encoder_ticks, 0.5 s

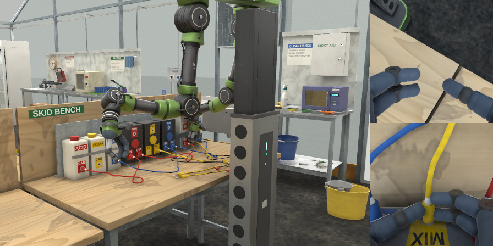R joints 7 9 67 -42 -66 -86, 529 -342 45, 11 0 -99, -9 100 -1, 6, tips 0 -16 126, 12 7 130, -12 8 130. L joints 75 -1 105 -35 -80 -147, 98 621 203, -24 -11 -97, -42 91 0, 27, tips 0 23 130, 12 -22 131, -12 -21 131. Torso joints 830. Base. Camera -919 1421 546, 65 -75 -16, -76 -66 0
2130,2152,2808,1570,1292,1072,6,0,-16,126,12,7,130,-12,8,130,2899,2037,3237,1649,1141,381,27,0,23,130,12,-22,131,-12,-21,131,830,0,0,2048

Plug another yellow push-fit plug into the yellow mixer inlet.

2130,2138,2834,1574,1282,1062,27,0,-23,130,12,22,131,-12,23,131,2795,2002,3174,1609,1147,548,27,0,23,130,12,-22,130,-12,-21,131,830,-1,0,2047
